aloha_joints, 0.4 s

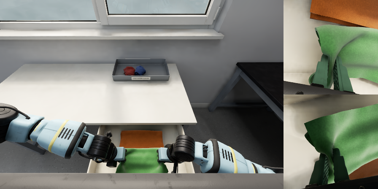R joints 42 39 -67 120 42 -77 69, 289 -100 736, 0 28 -96, 1 96 28, 11. L joints 90 35 -122 119 -132 48 -81, 292 101 735, 0 -27 -96, -1 -96 27, 11. Torso joints 463. Base. Head 0 48. Camera 157 0 1378, 67 0 -74, 0 -100 0
[1.565, 0.617, -2.129, 2.080, -2.298, 0.839, -1.409, 0.10, 0.737, 0.677, -1.162, 2.091, 0.732, -1.336, 1.198, 0.10, 0.463, 0.000, 0.000, 0.000, 0.001, 0.837]

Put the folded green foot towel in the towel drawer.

[1.530, 0.616, -2.133, 2.076, -2.345, 0.841, -1.387, 0.06, 0.711, 0.681, -1.174, 2.086, 0.701, -1.314, 1.200, 0.05, 0.463, 0.000, 0.000, 0.000, 0.000, 0.836]
